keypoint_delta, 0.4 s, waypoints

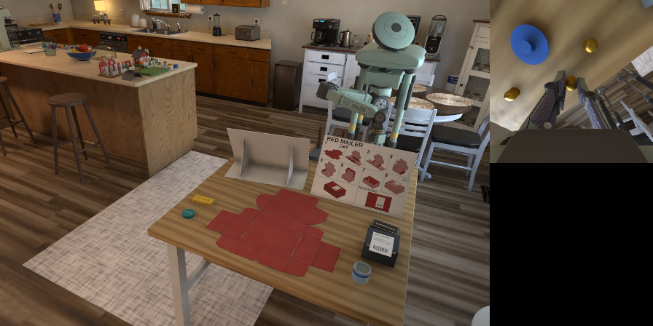R 769 890 1763, 0 100 0, -31 0 95, 20. Base. Camera 927, 1 48 88, 100 -2 0

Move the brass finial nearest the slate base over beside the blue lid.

R500509500497501509503501491 B500500500
